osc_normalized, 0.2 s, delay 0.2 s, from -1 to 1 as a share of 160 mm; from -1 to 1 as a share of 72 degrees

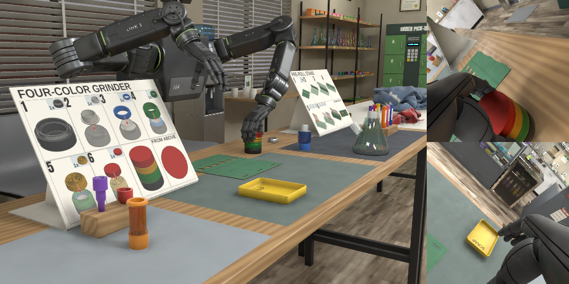R 456 -340 248, 0 0 -100, 100 0 0, 81, tips 13 -10 103, 18 89 104, 3 89 105, -11 90 102, -24 88 86. L 377 35 50, 0 0 -100, 26 97 0, 52, tips 9 -8 104, 18 -72 105, 4 -73 105, -11 -66 102, -23 -68 92. Base. Camera 1130 -1302 319, -56 81 -18, 83 56 0

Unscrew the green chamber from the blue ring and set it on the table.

[0.000, 0.000, 0.000, 0.000, 0.000, 0.000, -1.00, 0.000, 0.000, 0.000, 0.000, 0.000, 0.000, 0.000, 0.000, 0.000, 0.000, 0.000, 0.000, 0.000, 0.000, 0.000, -0.002, 0.004, 0.055, 0.000, 0.000, 0.000, -0.34, -0.006, 0.051, 0.000, 0.001, -0.032, 0.000, 0.000, -0.020, 0.000, 0.000, -0.019, 0.000, 0.000, -0.013, 0.000, 0.000, 0.000, 0.000]
